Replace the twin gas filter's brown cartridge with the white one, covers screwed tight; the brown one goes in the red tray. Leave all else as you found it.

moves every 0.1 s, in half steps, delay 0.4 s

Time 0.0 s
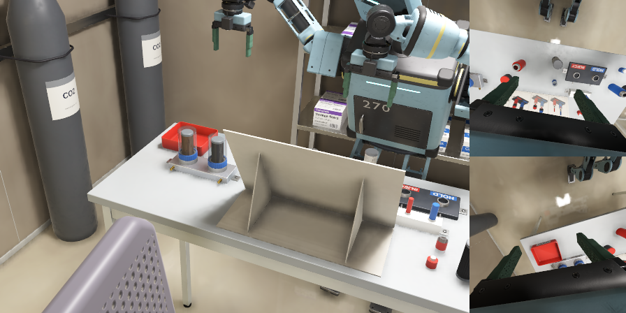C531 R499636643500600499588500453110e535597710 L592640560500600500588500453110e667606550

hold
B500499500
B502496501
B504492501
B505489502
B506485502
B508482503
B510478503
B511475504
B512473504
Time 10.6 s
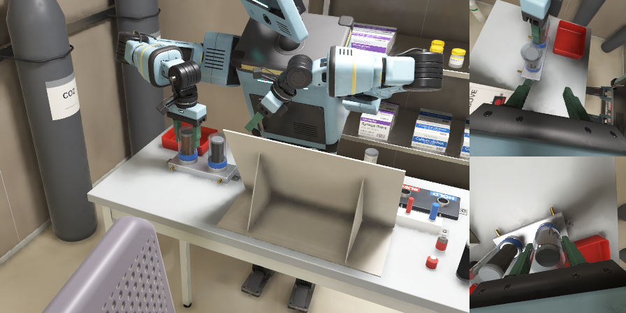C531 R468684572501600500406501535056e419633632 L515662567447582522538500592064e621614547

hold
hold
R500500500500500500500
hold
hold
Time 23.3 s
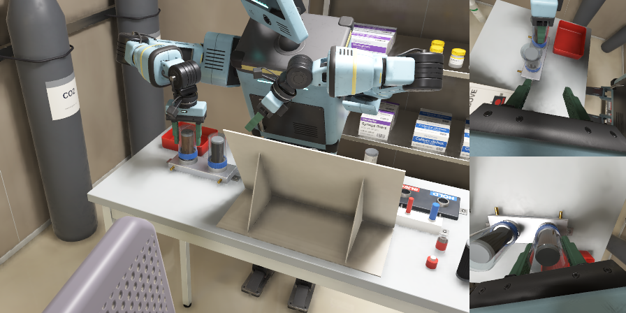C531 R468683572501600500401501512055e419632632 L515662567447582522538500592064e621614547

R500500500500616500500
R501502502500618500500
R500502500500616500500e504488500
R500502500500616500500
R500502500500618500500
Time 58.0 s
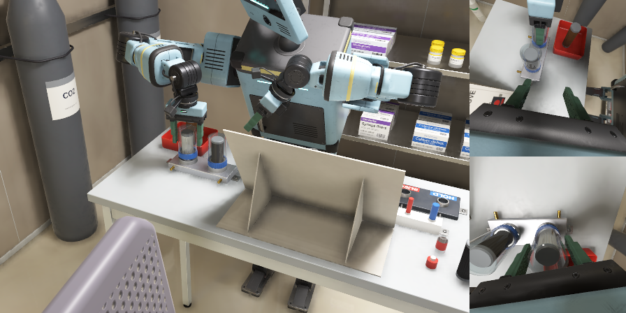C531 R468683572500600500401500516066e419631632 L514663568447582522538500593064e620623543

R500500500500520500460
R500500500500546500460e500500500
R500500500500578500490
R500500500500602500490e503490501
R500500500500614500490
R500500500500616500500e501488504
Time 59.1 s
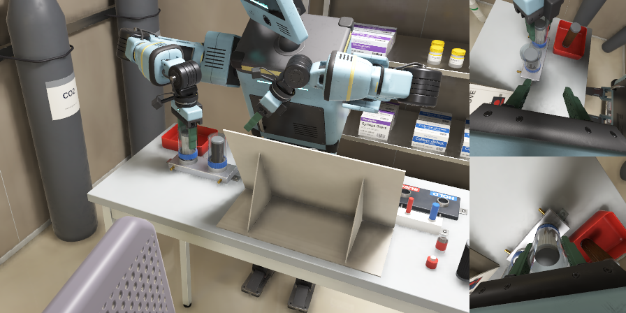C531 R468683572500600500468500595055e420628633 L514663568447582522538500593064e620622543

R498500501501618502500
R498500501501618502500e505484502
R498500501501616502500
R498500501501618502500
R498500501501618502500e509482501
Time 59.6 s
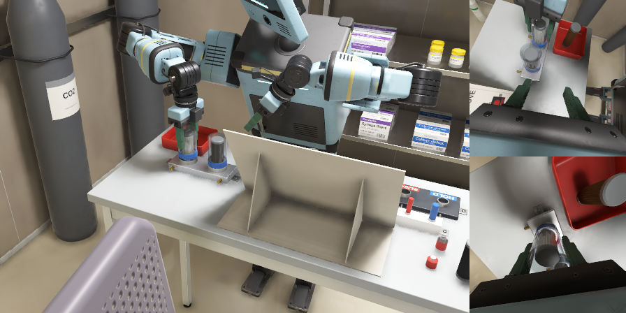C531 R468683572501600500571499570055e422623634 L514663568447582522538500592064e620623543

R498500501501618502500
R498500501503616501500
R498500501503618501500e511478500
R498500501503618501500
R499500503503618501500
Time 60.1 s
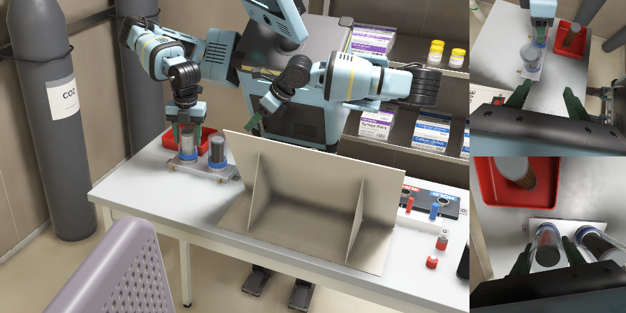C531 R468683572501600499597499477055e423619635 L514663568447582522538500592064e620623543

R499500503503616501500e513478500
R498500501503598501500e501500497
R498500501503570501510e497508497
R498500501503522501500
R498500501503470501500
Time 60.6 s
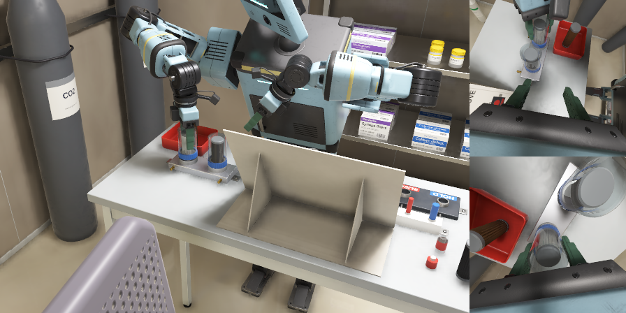C531 R468683572501600499522499403055e426613636 L514663568447582522538500593064e620623543

R502500499502426499500
R502500499501398497500e488524496
R501500502500386500500
R500500500500382500500e489524498
R500500500502382499500
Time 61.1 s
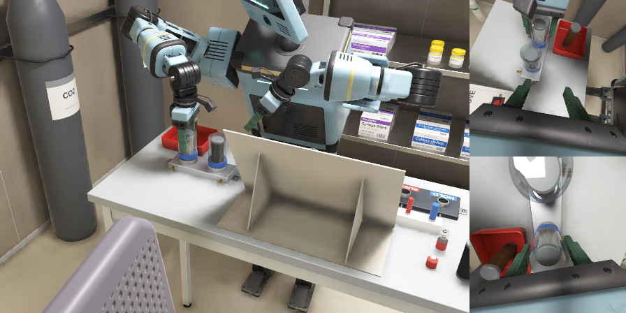C531 R468683572500600500490500401065e426614635 L514663568447582522538500592064e620623543

R499500498500384500500
R500500500500384500500e492520496
R501502502502382499500
R500502500502382499500
R500500500499382498500e493520498
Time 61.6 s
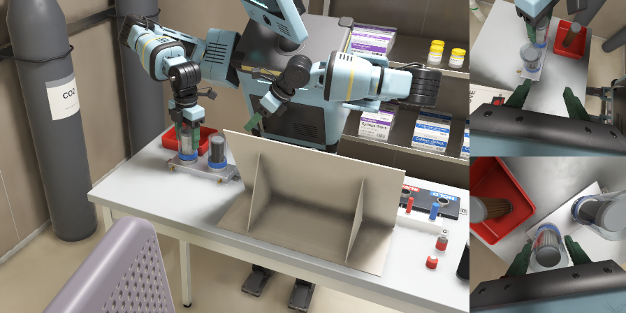C531 R468683572500600500583500444065e423620634 L514663568447582522538500593064e620623543

R500500500499382498500
R500500500500382500500e495516498
R500500500500382500500
R500500500500382500500e495518498
R500500500500384500500
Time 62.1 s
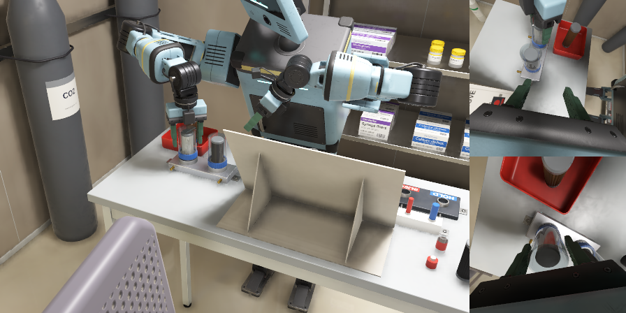C531 R468683572500600500591500541065e421624634 L514663568447582522538500593064e620622543

R500500500500384500500e498516494
R500500500500382500500
R500500500500382500500e497516497
R500500500500384500500
R500500500500386500500e499512496
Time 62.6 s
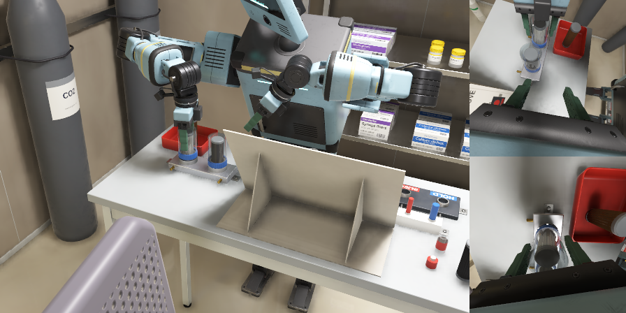C531 R468684572500600500503500600065e420629633 L514663568447582522538500593064e620623543

R500500500502402499500
R500500500502428499500
R500500500500458500500
hold
hold
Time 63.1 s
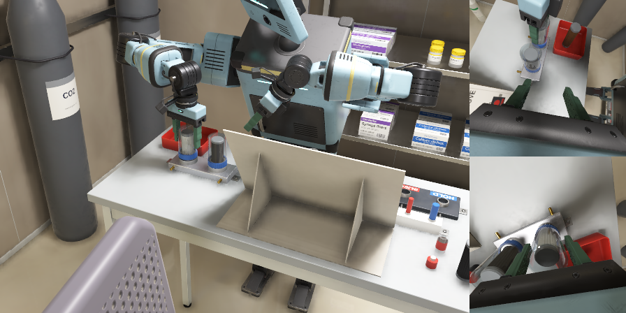C531 R468683572500600500412500547065e419633632 L514663568447582522538500593064e620622543

R500502500500526500460e498506501
R500502500500554500460
R500500500500582500460
R499500498500606500490e503488501
R499500498500616500490
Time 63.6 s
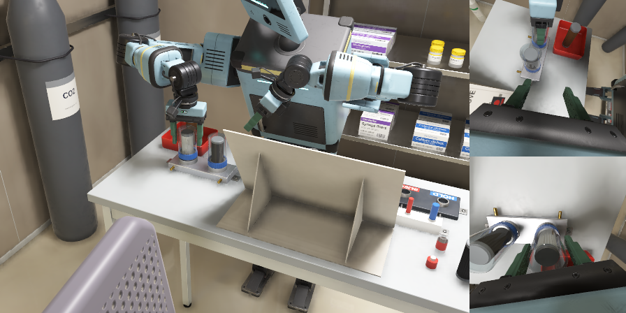C531 R468683572500600500401500513065e419633632 L514663568447582522538500592064e620622543

R499500498499618503490e503488501
R498500501501618502500
R498500501501618502500e504486500
R498500501501618502500
R498500501501618502500e505482502
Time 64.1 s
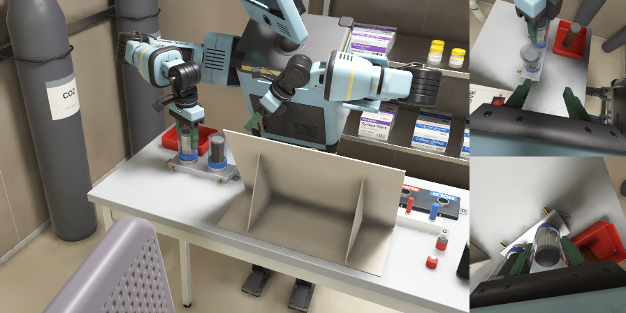C531 R468684572501600500451500587055e420631632 L514663568447582522538500593064e620622543

R498500501501618502500
R498500501501618502500e504486500
R498500501501616502500
R498500501501616502500
R498500501503618501500e506486500
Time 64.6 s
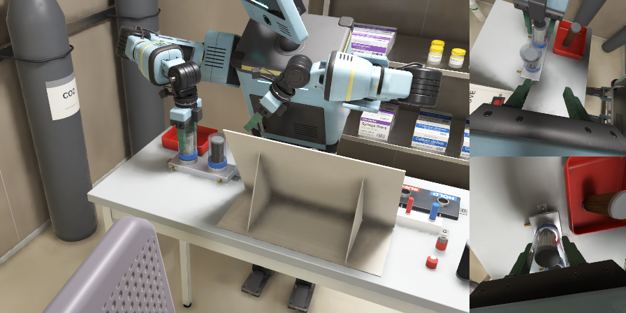C531 R468684572501600500548500588055e420627633 L514663568447582522538500593064e620623543

R498500501503618501500
R498500501503618501500
R498500501503618501500e509478501
R498500501503618501500
R498498501503618501500e509480501
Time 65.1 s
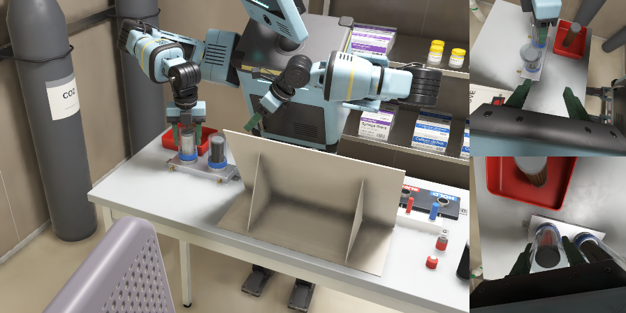C531 R468684572501600499600499495055e421623634 L514663568447582522538500592064e620622543

R498498501502618499500
R498498501502614499500
R498498501502594499500e509482501
R500498500502562499510
R500498500502510499500
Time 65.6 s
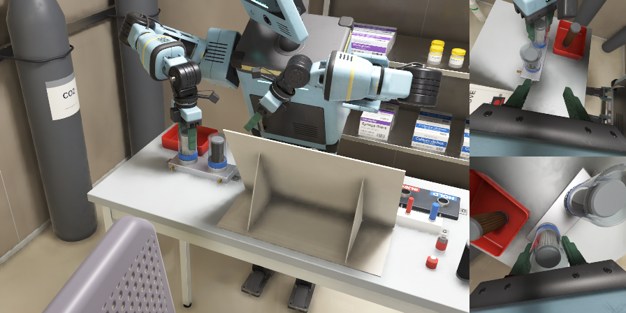C531 R468684572500600499540499408055e424617635 L514663568447582522538500593064e620622543

R500500500502460499500
R501500502500420500500e490522497
R500500500500396500500
R500500500502384499500
R500500500502382499500e490522497
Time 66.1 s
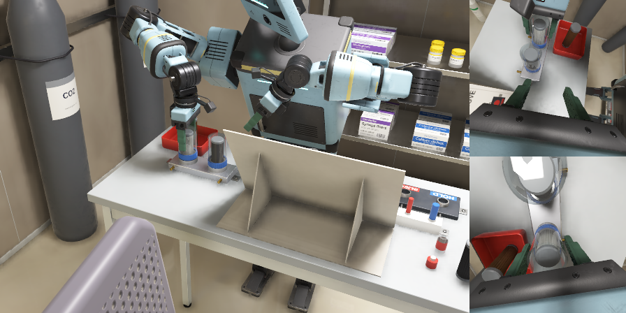C531 R468684572500600500479500402065e426614635 L514663568447582522538500592064e620622543

R500502500500382500500
R500502500500382500500
R500500500500382500500e492520496
R500498500500384500500
R500500500502382499500e492522496
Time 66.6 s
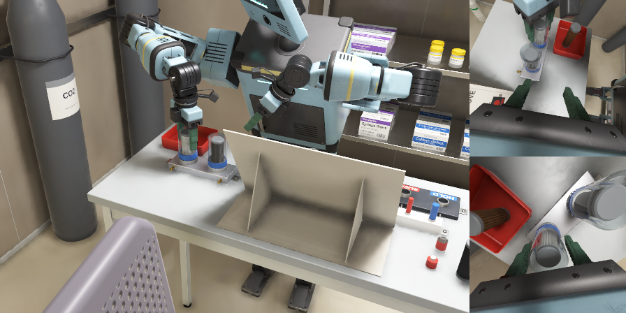C531 R468684572500600500572500431065e423620634 L514663568447582522538500593064e620623543

R500500500502382499500
R500500500500382500500
R500500500500384500500e495516498
R500502500500382500500
R500502500500382500500e495518498
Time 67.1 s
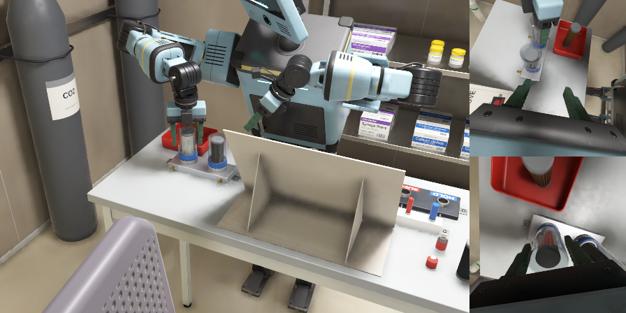C531 R468684572500600500594500535065e421625633 L514663568447582522538500593064e620623543

R500500500500382500500
R500500500502382499500e497514497
R502498499502382499500
R500500500500382500500e497516497
R500500500500384500500
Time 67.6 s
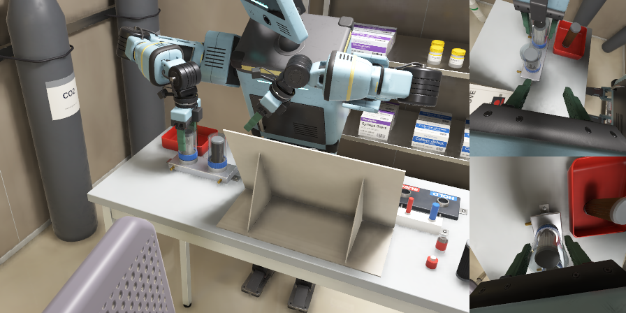C531 R468684572500600500521500598065e420629633 L514663568447582522538500593064e620622543

R500502500500388500500e499514496
R500500500500408500500
R500500500500434500500
R500500500499464498500
hold
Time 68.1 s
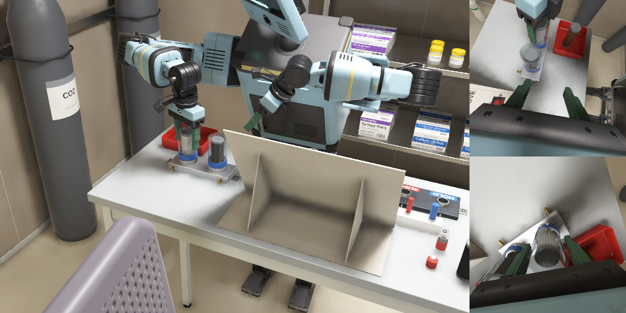C531 R468684572500600500421500562065e419632632 L514663568447582522538500593064e620622543

R500500500
hold
R500500500501504502460
R500500500501522502460
R500500500500546500460e500498500
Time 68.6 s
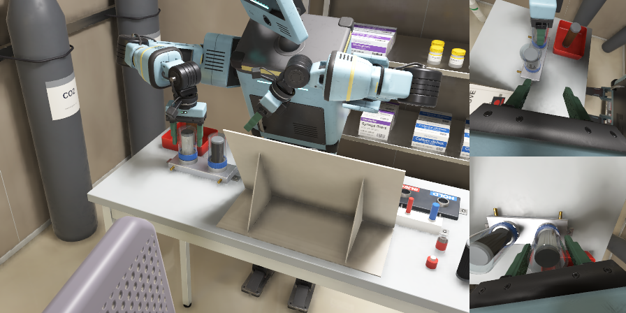C531 R468684572501600500401501513065e419634632 L514663568447582522538500593064e620623543

R500500500500576500490
R500500500500598500490e501494502
R500500500500606500490
R500500500500608500500
R500500500500608500500e503490501
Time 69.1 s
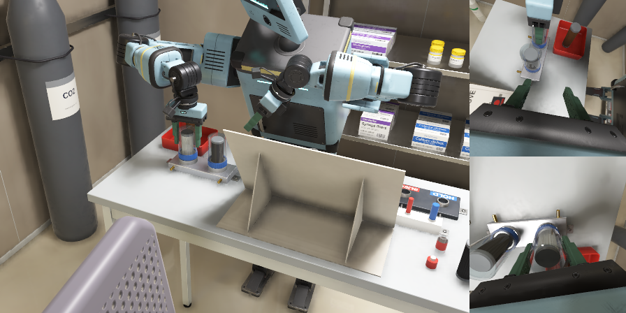C531 R468684572500600500408500538056e419632632 L514663568447582522538500593064e620622543

R500500500501608502500
R500500500501608502500e503488501
R498500501501608502500
R498500501501608502500e504486500
R498500501501608502500
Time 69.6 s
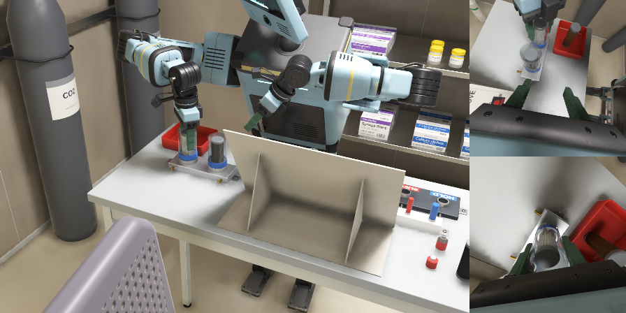C531 R468684572501600500483500599056e420630633 L514663568447582522538500593064e620622543

R498500501501608502500e504488500
R498500501501608502500
R498500501501608502500
R498500501501608502500e508482499
R498500501501608502500
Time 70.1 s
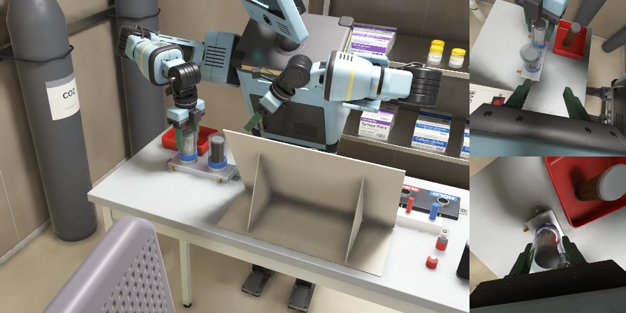C531 R468684572501600500568499573056e420627633 L514663568447582522538500593064e620622543

R498500501501608502500e508484499
R498500501503608501500
R498500501503604501500
R498500501503580501500e506488498
R498500501503552501500
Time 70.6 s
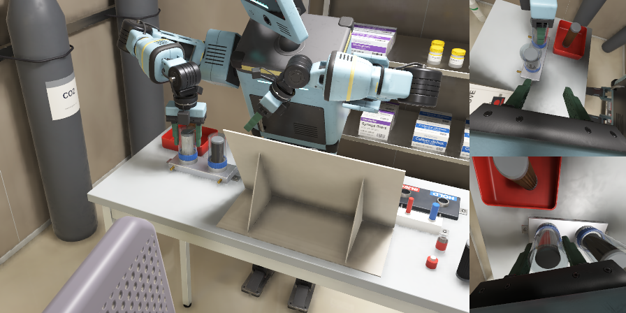C531 R468684572501600499598499479056e422622634 L514663568447582522538500593064e620622543

R498500501503540501500
R498500501503538501500
R498500501503538501500
R498500501503540501500
R498500501503540501500
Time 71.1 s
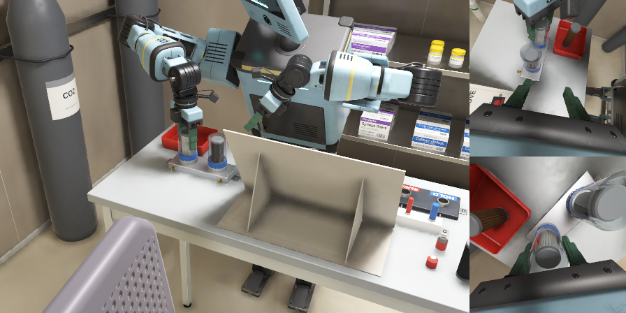C531 R468684572501600499549499413056e423618635 L514663568447582522538500593064e620622543

R498500501503538501500e503498497
R498500501503528501500
R498500501503520501500
R498500501503516501500
R498500501502514499500
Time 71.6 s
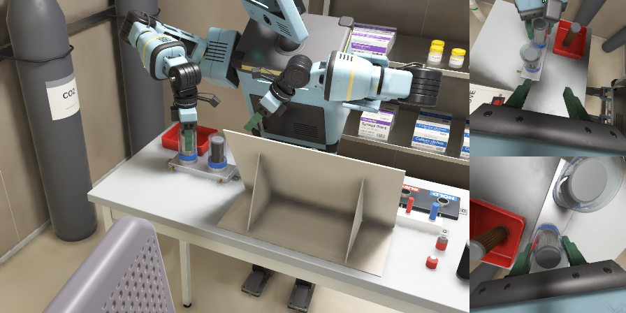C531 R468684572500600499518499402056e424616635 L514663568447582522538500593064e620622543

R500500500500498500500
hold
hold
hold
hold
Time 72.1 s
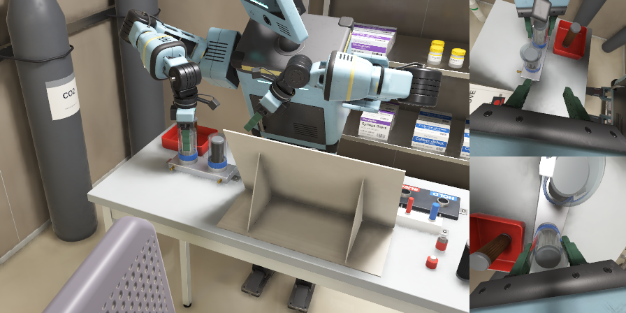C531 R468684572500600500501500400056e425616635 L514663568447582522538500593064e620622543

R500500500500502500500
R500500500500506500500
R500500500500510500500
R500500500501512502500
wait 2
R500500500500506500515
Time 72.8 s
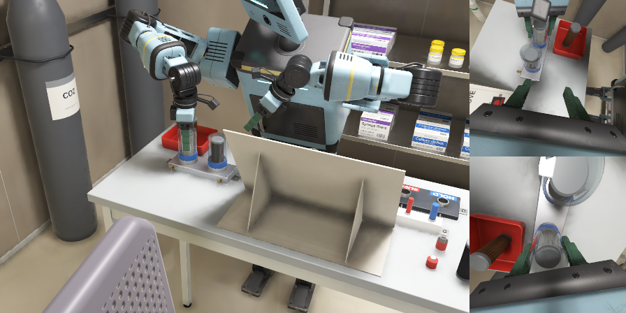C531 R468684572500600500501500400055e425616635 L514663568447582522538500593064e620622543

hold
hold
hold
R500496500500500500504
R500480500
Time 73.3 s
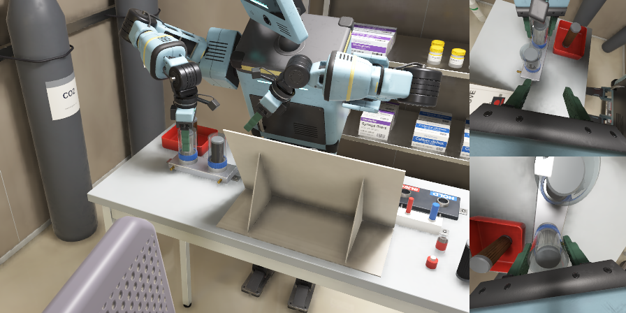C531 R468684572500600499498499400068e425615635 L514663568447582522538500593064e620622543

R500458500500500500536
R498434501
R493420503e504478518
R471428513e492490531
R443448523e481500547
